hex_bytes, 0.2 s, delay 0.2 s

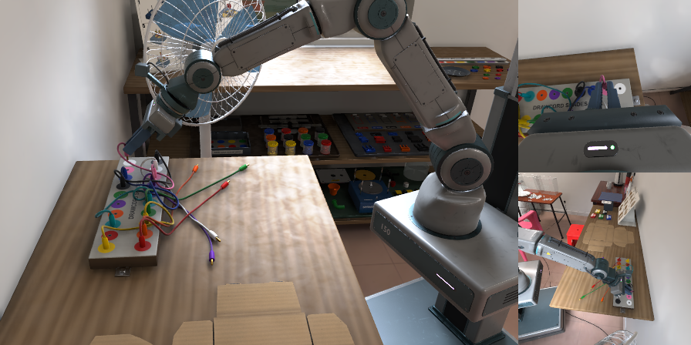R -258 463 900, -69 72 -7, -9 0 100, 9. Camera 545, 1 50 87, 100 -2 0

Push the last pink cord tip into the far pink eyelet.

7D980582980480E802FFF
